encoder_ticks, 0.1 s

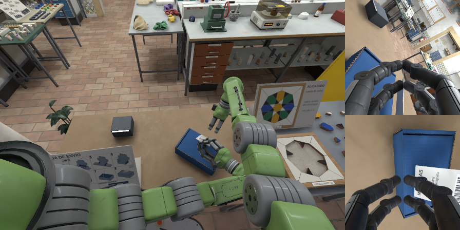R joints -6 48 20 17 56 -130 -105, 595 -107 148, -32 12 -94, -87 34 35, 3, tips 18 -9 147, 18 10 147, -18 9 147, -18 -10 147. L joints -61 23 29 21 -17 -140 -47, 472 -50 183, 59 78 -21, 54 -19 82, 0, tips 19 6 146, 18 -7 146, -18 -4 146, -18 9 147. Torso joints 802. Base. Camera 108 15 842, 60 14 -79, 22 -97 0
1981,2596,2276,2243,2684,572,849,3,18,-9,147,18,10,147,-18,9,147,-18,-10,147,1350,2312,2377,2290,1859,454,1519,0,19,6,146,18,-7,146,-18,-4,146,-18,9,147,802,0,0,2048

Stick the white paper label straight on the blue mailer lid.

1980,2592,2281,2243,2686,569,852,3,18,-10,147,18,10,147,-18,9,147,-18,-10,146,1350,2312,2377,2290,1859,455,1519,0,19,4,145,18,-4,144,-18,0,144,-18,4,144,802,0,0,2048
